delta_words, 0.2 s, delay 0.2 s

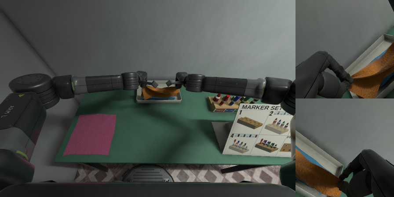R 177 499 487, 0 97 23, -3 -23 97, 0, tips 15 34 124, 18 49 125, 6 45 63, -10 43 56, -22 42 51. L -23 495 489, 7 97 23, -22 24 -95, 0, tips 13 -41 121, 24 -42 123, 6 -53 123, -10 -43 56, -22 -42 51. Base. Head 0 52. Camera 677, 0 79 61, 100 0 0

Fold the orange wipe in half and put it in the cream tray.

R left 1 down 6 near 38 tipnear 4t502520493i503480490m500500500r500500500l500500500 L left 1 down 6 near 38 tipnear 4t504486494i495508496m500506497r500500500l501501500 B500500500
